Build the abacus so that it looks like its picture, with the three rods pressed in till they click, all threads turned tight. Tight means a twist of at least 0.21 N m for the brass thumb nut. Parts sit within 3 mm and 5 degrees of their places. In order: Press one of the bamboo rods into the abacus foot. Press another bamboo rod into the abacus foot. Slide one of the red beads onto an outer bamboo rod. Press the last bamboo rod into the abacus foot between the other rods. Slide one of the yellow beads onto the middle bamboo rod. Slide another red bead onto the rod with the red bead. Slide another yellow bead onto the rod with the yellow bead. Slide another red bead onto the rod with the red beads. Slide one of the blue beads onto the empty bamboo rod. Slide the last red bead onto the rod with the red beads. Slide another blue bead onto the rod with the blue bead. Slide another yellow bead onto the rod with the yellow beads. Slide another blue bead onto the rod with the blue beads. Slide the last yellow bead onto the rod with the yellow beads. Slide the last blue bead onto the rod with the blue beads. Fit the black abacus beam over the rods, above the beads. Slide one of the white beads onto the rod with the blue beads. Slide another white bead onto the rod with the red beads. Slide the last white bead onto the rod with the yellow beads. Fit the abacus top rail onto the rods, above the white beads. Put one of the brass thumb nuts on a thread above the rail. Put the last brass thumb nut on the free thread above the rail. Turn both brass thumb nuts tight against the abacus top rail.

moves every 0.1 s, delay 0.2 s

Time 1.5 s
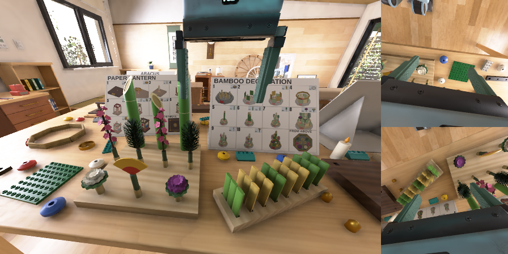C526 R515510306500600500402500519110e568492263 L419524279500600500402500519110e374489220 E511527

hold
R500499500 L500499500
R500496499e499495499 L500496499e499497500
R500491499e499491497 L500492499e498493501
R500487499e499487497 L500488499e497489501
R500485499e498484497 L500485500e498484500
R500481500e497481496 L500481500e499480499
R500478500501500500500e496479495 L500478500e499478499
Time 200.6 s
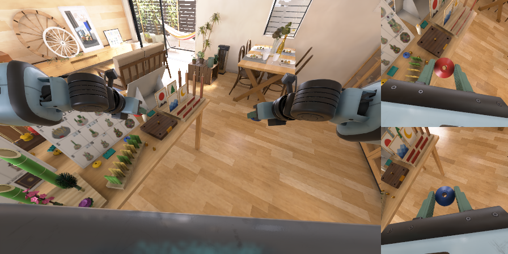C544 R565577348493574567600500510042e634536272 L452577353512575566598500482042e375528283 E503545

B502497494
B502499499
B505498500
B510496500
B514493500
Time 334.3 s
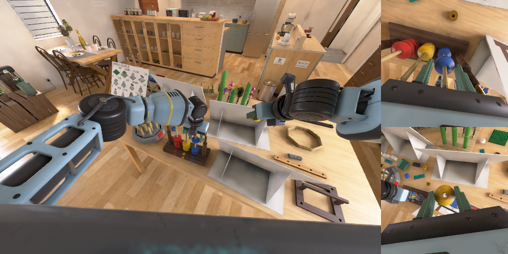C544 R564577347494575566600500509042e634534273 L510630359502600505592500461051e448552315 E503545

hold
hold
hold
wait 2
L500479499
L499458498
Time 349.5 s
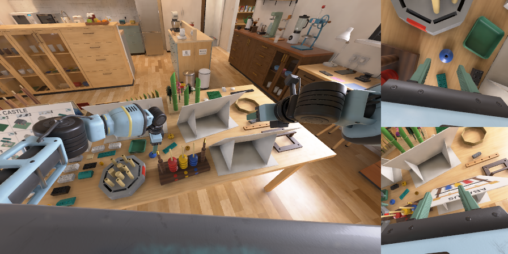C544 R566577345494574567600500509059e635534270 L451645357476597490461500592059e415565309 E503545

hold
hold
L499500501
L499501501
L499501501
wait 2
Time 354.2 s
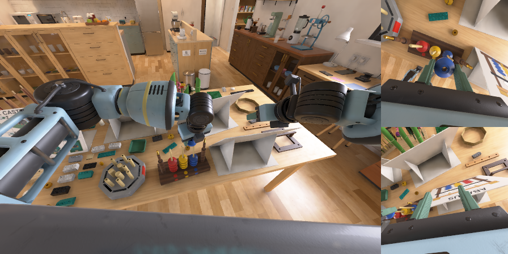C544 R566577345494574567600500509059e635534270 L506606335490597524592500539042e433542315 E503545

L500500500500501499500
hold
hold
L493501515e496496500
L487503528
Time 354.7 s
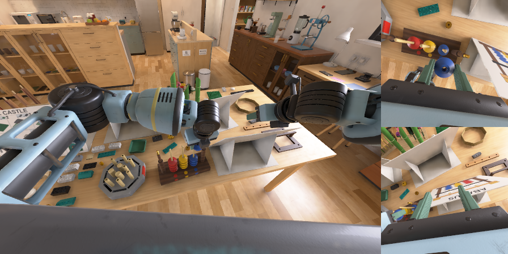C544 R566577345494574567600500509059e636534270 L510609334492597525595500530042e438544315 E503545

L489508522
L496516507
L500528501
L501537500
L500540500
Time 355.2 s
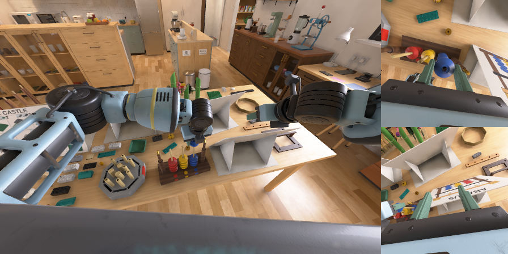C544 R566577345494574567600500509059e636534270 L507614342492597525595500530042e436545315 E503545

L499534500500500500510
L499521499
hold
hold
hold
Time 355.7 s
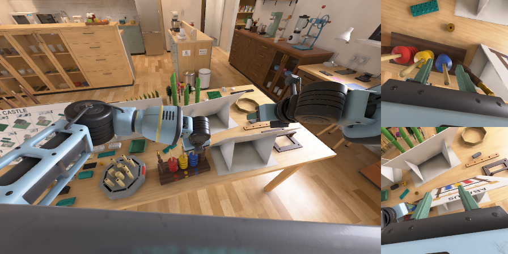C544 R566577345494574567600500509059e635534270 L506630342492597524595500531052e437556314 E503545

hold
L502480495
L503460491e497475503
L498452492502502500500
L489458495504504501508
L476463501506506501500
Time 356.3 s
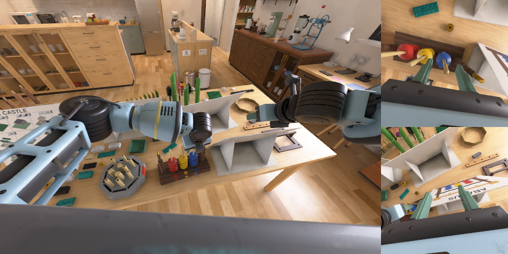C544 R565577345494574567600500509059e635534270 L507622339492597525595500530052e437551315 E503545

L467466507508508500500
L462468510509510500500
L461469510510510501500
L460470509510510501500
L461472509509510501500e455483480
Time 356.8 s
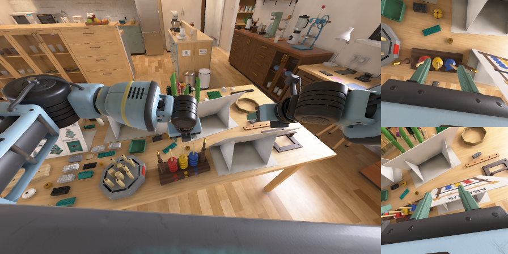C544 R566577345494574567600500509059e635534270 L494602341496593537598497518060e420538313 E503545

L459474510509510501500e453486476
L458476510510510501500e453491472
L457479510510510501500e452497469
L457477510510510501500e454499465
L456479510509510501500e455504461
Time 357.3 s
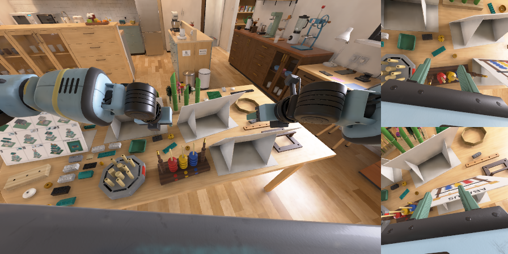C544 R566577345494574567600501509059e635534270 L472587346503584554600497498060e395531301 E503545

L458479510509509500500e460503459
L474488505506506500500
L491496502
hold
hold
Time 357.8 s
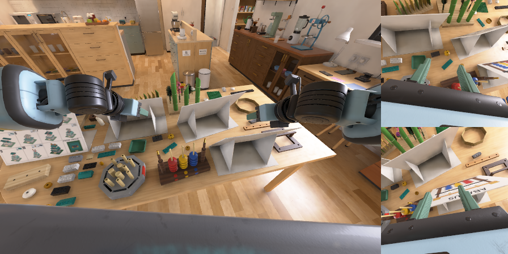C544 R566577345494574567600500509059e636534270 L451576351513574566598500481060e374531283 E503545

hold
hold
L500500499
hold
hold
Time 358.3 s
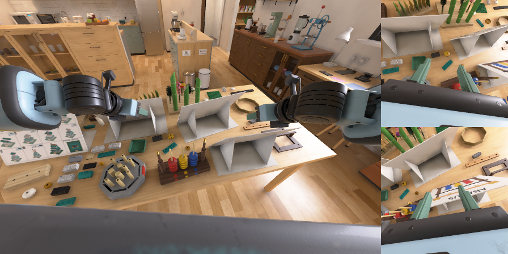C544 R566577345494574567600500509059e635534270 L451577351513574566598500481060e374532282 E503545

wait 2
B500501501
B499503506
B497506512
B496510518
L498500499 B495514524
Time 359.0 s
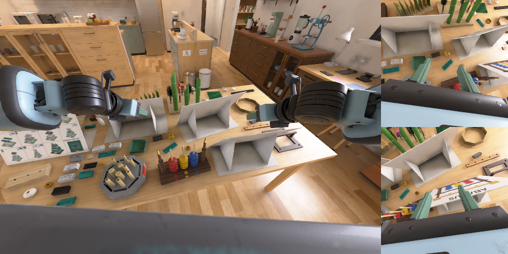C544 R565577345494574567600501509059e635534270 L451576350512574566598500481060e373531282 E503545

B494517530
B492519535
B491522541
B490525546
B489528550
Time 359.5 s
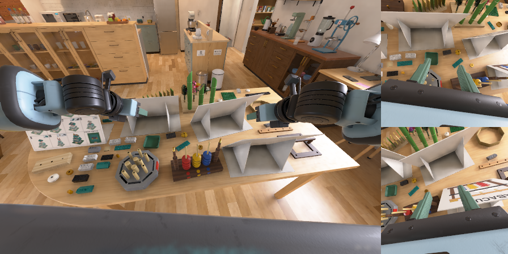C544 R565577345494574567600501509059e635534270 L451577350512574566598500481060e374532282 E503545

B487530554
B486532558
B486533562
B485535565
B484536567
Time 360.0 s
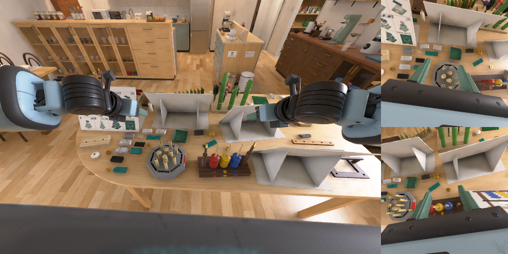C544 R565577345494574567600500509059e635534270 L451577350513574566598500481060e374532282 E503545

B484537569
B483538571
B483539571
B483539571
B483538571
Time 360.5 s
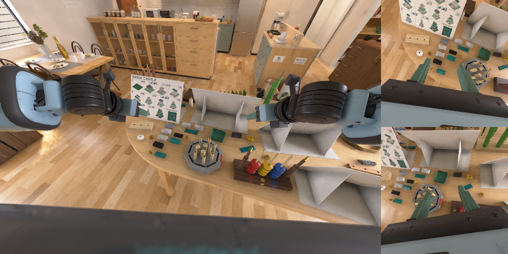C544 R565577345494574567600500509059e635534270 L451577350513574566598500481060e374532282 E503545

B483538570
B484537568
B484536567
B485534564
B486533561
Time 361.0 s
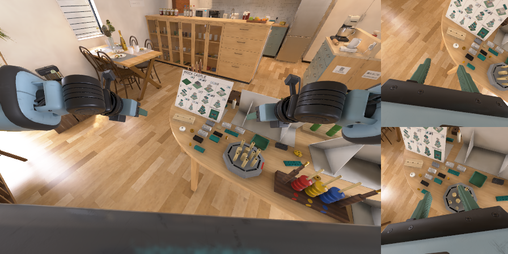C544 R566577345494574567600500509059e635534270 L451577350513574566598500481060e374532282 E503545

B487531558
B488529553
B489527549
B490524544
B491522540
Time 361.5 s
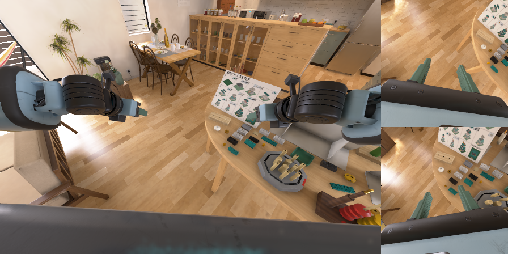C544 R566577345494574567600500509059e636534270 L451577350513574566598500481060e374532282 E503545

B493519534
B494516529
B495512522
B496509517
B498505510
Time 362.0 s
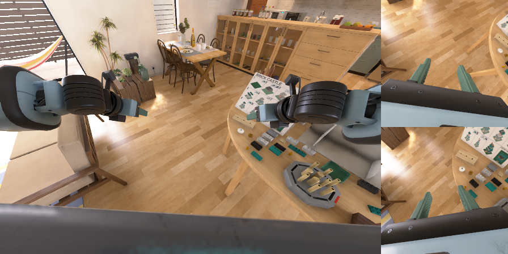C544 R566577345494574567600500509059e636534270 L451577350513574566598500481060e374532282 E503545

hold
B502501500
B505502498
B509504497
B512505497
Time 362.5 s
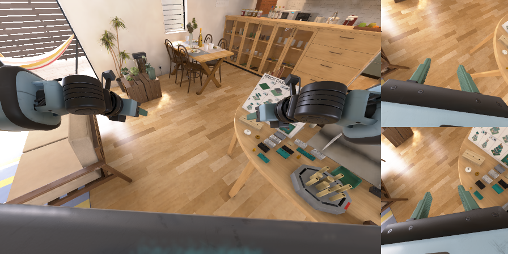C544 R566577345494574567600500509059e636534271 L451577350513574566598500481060e374532283 E503545

B516507496
B520508494
B523509493
B526511492
B530512491
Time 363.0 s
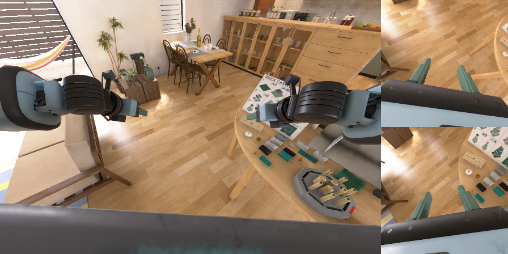C544 R565577345494574567600500509059e635534271 L451576351512574566598500481060e373532284 E503545

B533513490
B536514489
B539516488
B543517487
B546518486
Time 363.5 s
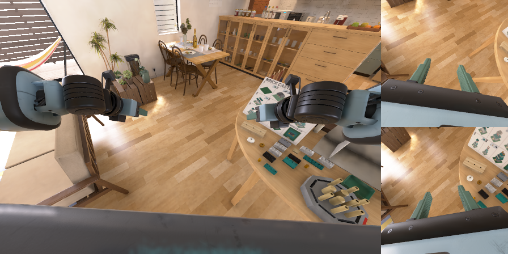C544 R566577345494574567600500509059e635534270 L451576350512574566598500481060e374532282 E503545

B548519486
B551520485
B553520484
B556521483
B558523482
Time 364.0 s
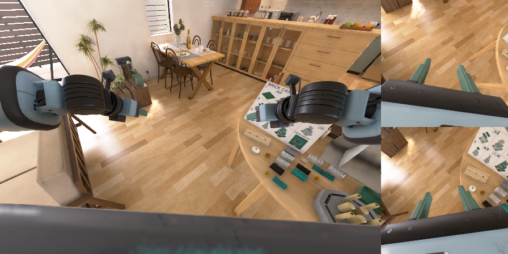C544 R566577345494574567600500509059e635534270 L451577350512574566598500481060e374532282 E503545

B560524482
B562524481
B564524481
B565525480
B567526480
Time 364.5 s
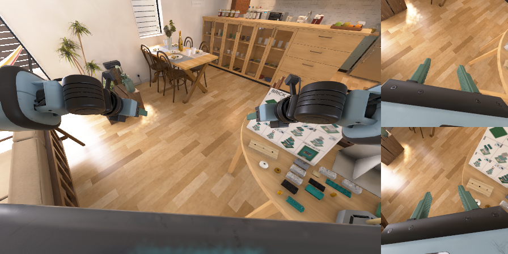C544 R566577345494574567600500509059e636534271 L451576351512574566598500481060e374532283 E503545

B568526480
B569527480
B570527479
B570527478
B571527478
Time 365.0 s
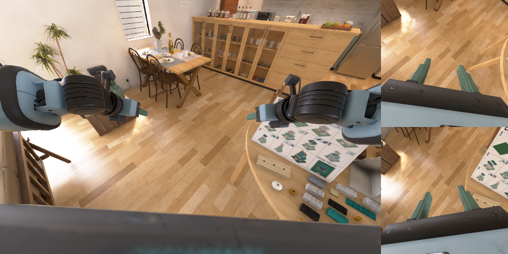C544 R566577345494574567600500509059e635534271 L451576351512574566598500481060e374532283 E503545

B571528478
B572528479
B572528479
B572527478
B571527478
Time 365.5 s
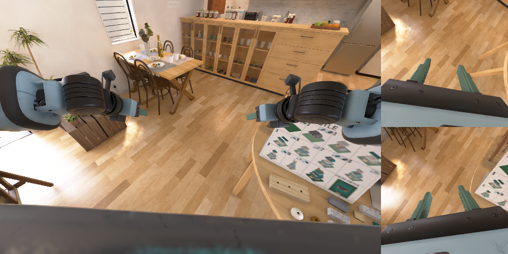C544 R566577345494574567600500509059e635534270 L451577350512574566598500481060e374532282 E503545

B570527479
B570527479
B569527479
B568526480
B566526480
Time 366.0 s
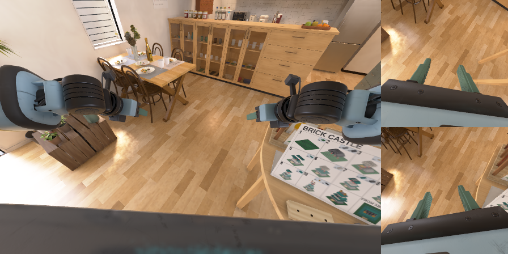C544 R566577345494574567600500509059e635534270 L451576350512574566598500481060e374532282 E503545

B564525480
B563524481
B562524482
B560523482
B558522482
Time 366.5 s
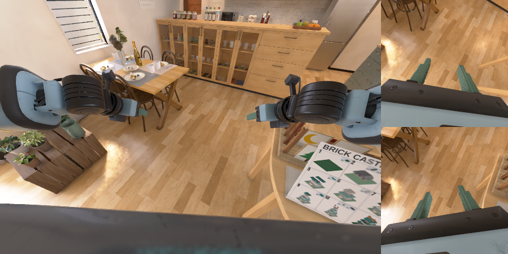C544 R566577345494574567600500509059e636534270 L451576350512574566598500481060e374532282 E503545

B554521484
B552521485
B550520485
B547518485
B544517486
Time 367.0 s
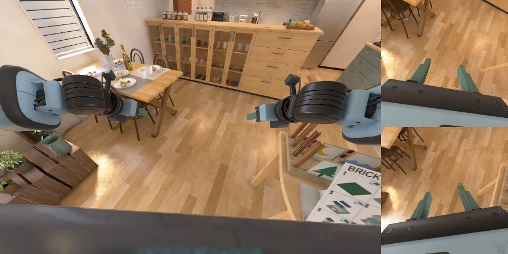C544 R565577345494574567600500509059e635534270 L451577350512574566598500481060e374532282 E503545

B541516488
B538515489
B535514489
B532513490
B529512491
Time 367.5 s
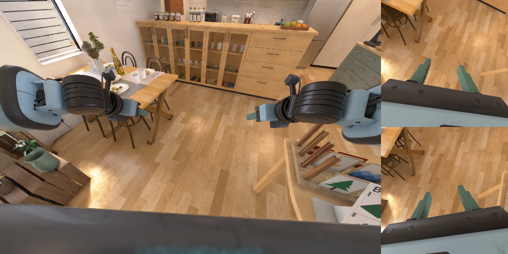C544 R566577345494574567600500509059e635534270 L451577350512574566598500481060e374532282 E503545

B525510493
B521509494
B518507495
B515506495
B511504496
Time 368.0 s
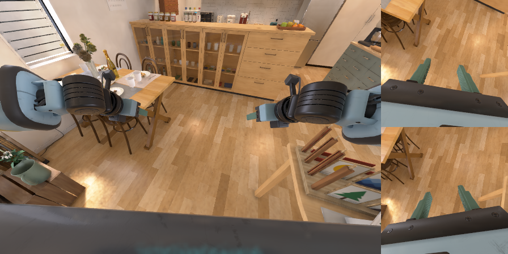C544 R566577345494574567600500509059e635534270 L451577350512574566598500481060e374532282 E503545

B507503498
B504502499
hold
B503501498
B507502496
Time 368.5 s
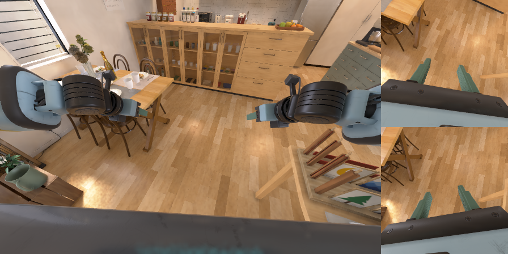C544 R566577345494574567600500509059e635534270 L451577350512574566598500481060e374532282 E503545

B511503493
B514505491
B518506488
B521507486
B524508485
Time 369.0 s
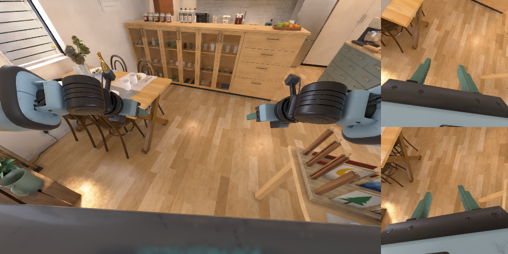C544 R565577345494574567600500509059e635534270 L451577350512574566598500481060e374532282 E503545

B527509483
B530510480
B534511478
B537512476
B540513474
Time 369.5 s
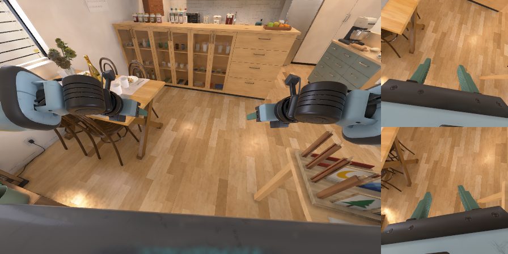C544 R566577345494574567600500509059e635534270 L451576350512574566598500481060e374532282 E503545

B542514473
B545514471
B548515469
B551516467
B553517466
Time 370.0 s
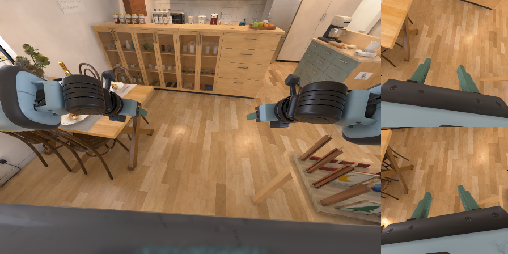C544 R566577345494574567600500509059e636534271 L451577351512574566598500481060e374532283 E503545

B556517464
B558518462
B560519461
B562519460
B564519459
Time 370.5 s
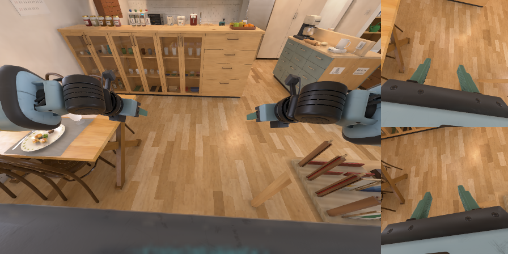C544 R566577345494574567600500509059e635534271 L451576351512574566598500481060e374532283 E503545

B566520457
B567521456
B569521456
B570521455
B571521454
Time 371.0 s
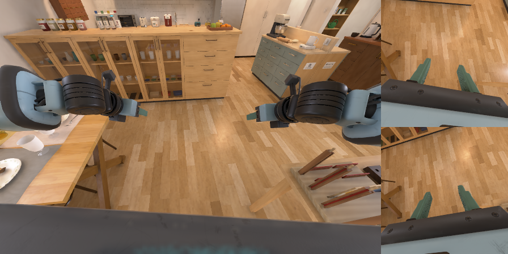C544 R566577345494574567600500509059e635534270 L451577350512574566598500481060e374532282 E503545

B571521454
B572522453
B574522453
B574522452
B574522453
